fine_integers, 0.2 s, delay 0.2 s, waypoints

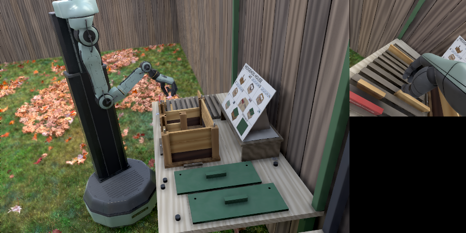R 167 451 122, 4 6 -100, 52 85 7, 15, tips 19 39 149, 31 73 150, 8 73 150, -13 48 79. Base. Camera 1602 -486 897, -72 48 -49, 60 80 -9
16683,45088,12193,8457,30002,1073,1498,1940,3908,14883,3127,7342,15028,829,7289,14982,-1337,4840,7943,0,0,0

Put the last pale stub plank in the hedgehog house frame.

8237,46245,8168,8621,30065,1022,1596,1871,3908,14895,3126,7348,15027,850,7401,14983,-1336,4855,7902,-45,-1,-1
